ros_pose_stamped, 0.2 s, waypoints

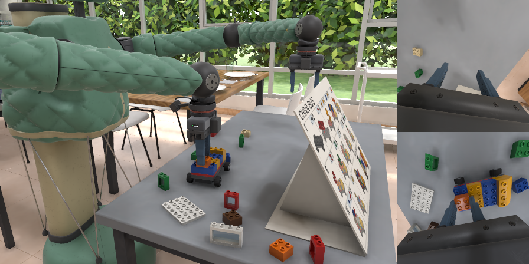R 649 -349 819, 0 0 -100, 3 100 0, 30. L 897 102 926, 0 0 -100, 100 -4 0, 67. Base. Camera 874 -1083 1154, -29 90 -32, 95 30 -2
right_pose: {position: {x: 0.6492, y: -0.3487, z: 0.8190}, orientation: {x: 0.017, y: 1.000, z: -0.001, w: 0.002}}
right_gripper: {position: 0.0303}
left_pose: {position: {x: 0.8967, y: 0.1019, z: 0.9263}, orientation: {x: 0.720, y: 0.694, z: 0.001, w: 0.002}}
left_gripper: {position: 0.0674}
base: {forward: 0.0000, left: 0.0000, turn_left: 0.000}

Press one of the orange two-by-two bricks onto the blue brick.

right_pose: {position: {x: 0.6494, y: -0.3484, z: 0.8172}, orientation: {x: 0.018, y: 1.000, z: -0.001, w: 0.002}}
right_gripper: {position: 0.0423}
left_pose: {position: {x: 0.8969, y: 0.1018, z: 0.9262}, orientation: {x: 0.720, y: 0.694, z: 0.001, w: 0.002}}
